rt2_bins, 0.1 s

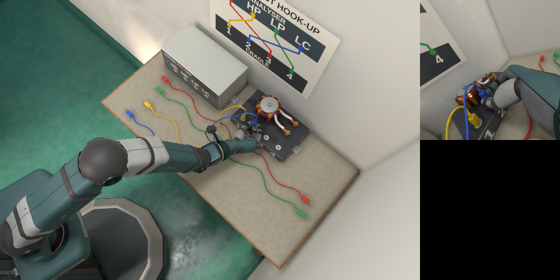R 768 -34 74, 78 51 -36, 55 -84 0, 2, tips 15 34 125, 16 59 125, 7 44 68. Camera 427 -319 1087, 18 30 -94, 84 -54 -2

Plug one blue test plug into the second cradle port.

0 129 128 126 130 129 126 255 128 128 128 128 128 128 128 128 128
